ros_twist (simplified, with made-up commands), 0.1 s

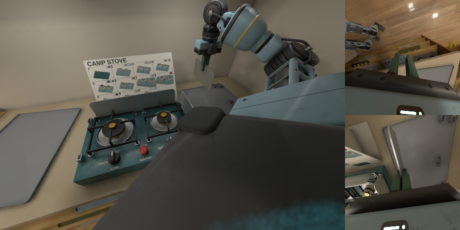R 355 -614 220, 1 1 -100, -59 -81 -1, 3. L 370 329 222, 0 0 -100, 92 38 0, 18. Base. Head -54 46. Camera 143 -65 472, 41 -56 -72, -80 -59 0

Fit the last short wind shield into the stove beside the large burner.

right_twist: {linear: {x: 0.012, y: 0.025, z: 0.012}, angular: {x: 0.00, y: 0.00, z: 0.00}}
right_gripper: {position: 0.000}
left_twist: {linear: {x: 0.000, y: 0.000, z: 0.000}, angular: {x: 0.00, y: 0.00, z: 0.00}}
left_gripper: {position: 0.018}
cmd_vel: {linear: {x: 0.000, y: 0.000}, angular: {z: 0.00}}
head: {pan: 0.00, tilt: 0.00}
